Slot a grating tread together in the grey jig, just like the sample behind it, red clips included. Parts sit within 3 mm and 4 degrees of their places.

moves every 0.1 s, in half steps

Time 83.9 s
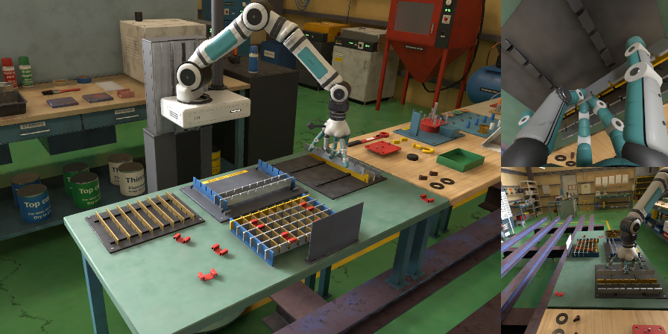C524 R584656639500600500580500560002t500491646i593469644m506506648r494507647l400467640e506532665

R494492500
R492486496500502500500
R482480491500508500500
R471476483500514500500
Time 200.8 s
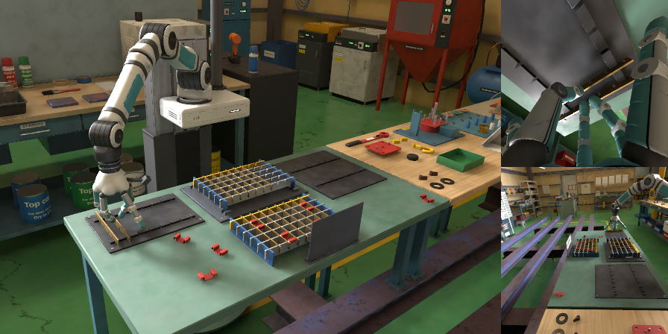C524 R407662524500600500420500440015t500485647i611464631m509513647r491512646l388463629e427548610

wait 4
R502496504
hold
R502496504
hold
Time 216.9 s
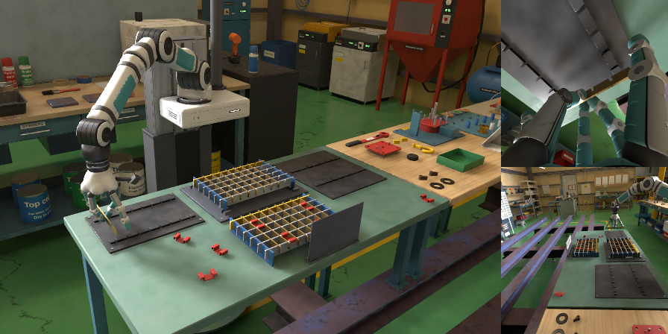C524 R401658520500600500420500440002t500492647i596469642m507508647r494507649l401468640e424551609

R549466536
R570468553500500502500
R582472563
R585478565500500502500
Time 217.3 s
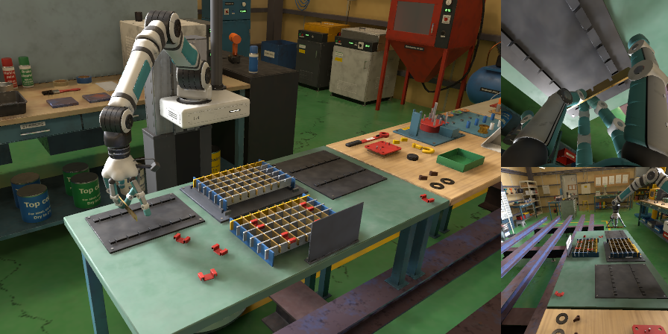C524 R415652530499600499420499440002t500492647i596469642m507508647r494507649l401468640e431537617

R585482565
R584484563
R584488563500500502500
R585490565
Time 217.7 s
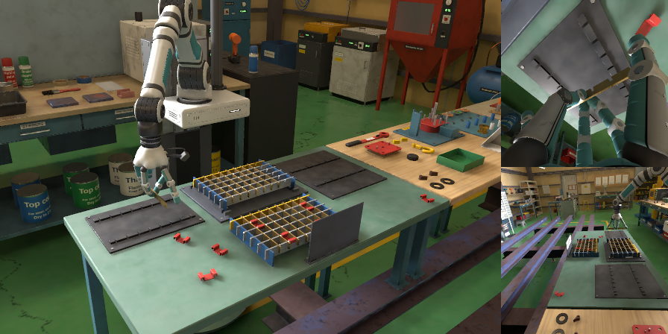C524 R433649543497600499420497440002t500492647i596469642m507508647r494507649l401468640e440526626

R585490565
R585490565500500500500
R585492565500500502500
R584494563
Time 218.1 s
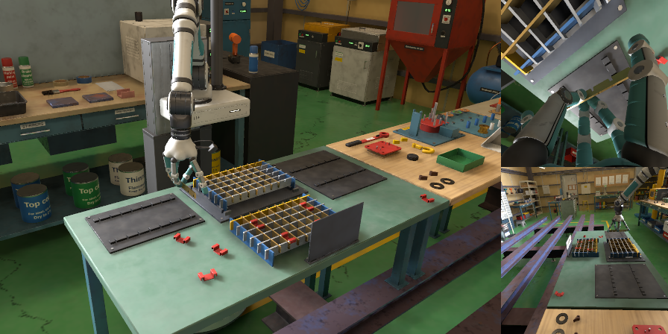C524 R452648557496600498420496440002t500492647i596469642m507508647r494507649l401468640e448519635

R584496563
R584496563502500500500
R585496565500500502500
R585498565
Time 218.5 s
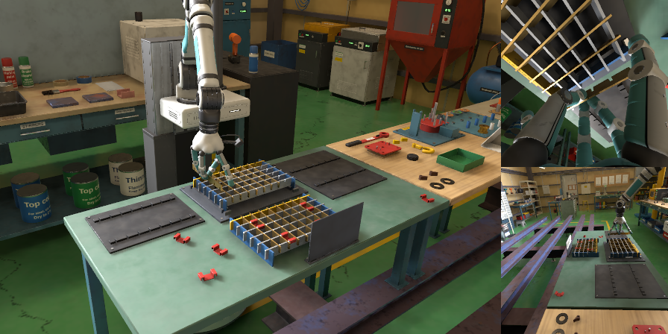C524 R469647569495600499420495440002t500492647i596469642m507508647r494507649l401468640e455514643

R584498563
R584498563502498500500i499500500r504493496
R584500563
R582502563500500500500
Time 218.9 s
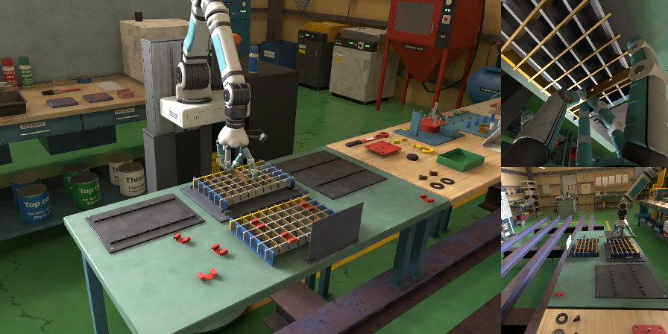C524 R490648585493600498421494439002t500492647i595469642m507508647r494507649l401468640e462512650

R582502563500500502500
R582502563
R584504561500500500500
R582508561
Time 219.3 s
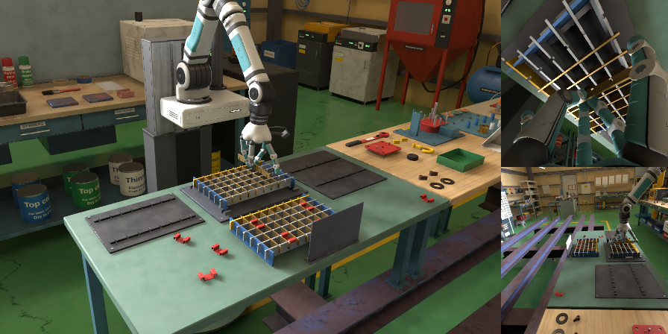C524 R506648597492600498421492439002t500492647i595469642m507508647r494507649l401468640e469513654

R578512559500500500500
R568514551
R545514534
R521514517
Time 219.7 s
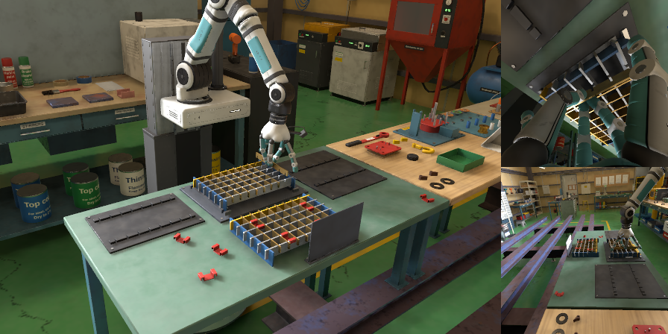C524 R524652609491600497421491439002t500492647i595469642m506508647r494507649l401468640e477515656

R504508506
R498504500
hold
R498500500
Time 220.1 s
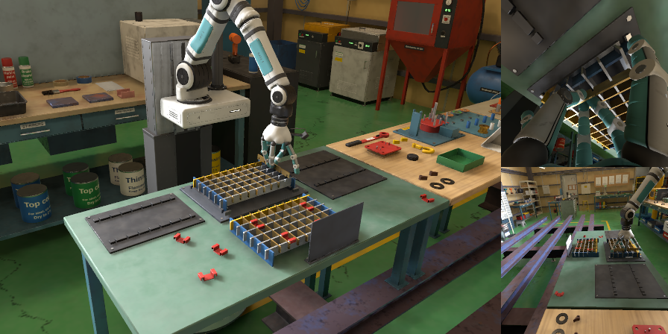C524 R525654610491600498421492439002t500492647i595469642m506508647r494507649l401468640e478515656

hold
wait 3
R496498500
R494498498m496494496
R494498498
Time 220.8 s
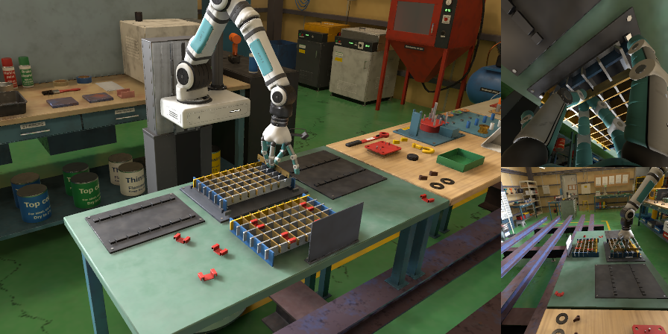C524 R525654610491600498421492439002t500492647i595469642m506508647r494507649l401468640e478515656

hold
hold
R494502498502498500500
R492506496504496500500
